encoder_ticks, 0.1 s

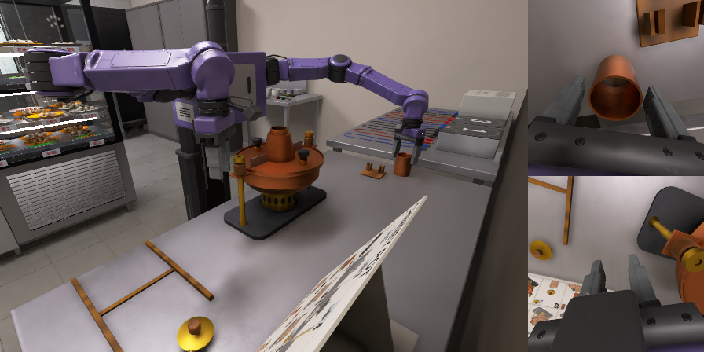R joints 129 77 56 118 -46 -110 -134, 430 -341 221, 0 0 -100, -45 89 0, 32. L joints 96 44 56 55 89 82 -130, 615 423 70, 0 0 -100, -93 38 0, 75. Torso joints 725. Base. Camera 873 -686 455, -61 67 -41, 75 66 -2
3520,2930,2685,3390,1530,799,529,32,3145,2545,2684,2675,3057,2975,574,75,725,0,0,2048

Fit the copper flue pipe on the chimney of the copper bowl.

3520,2930,2685,3390,1530,799,529,32,3144,2543,2683,2673,3057,2977,573,29,725,0,0,2048
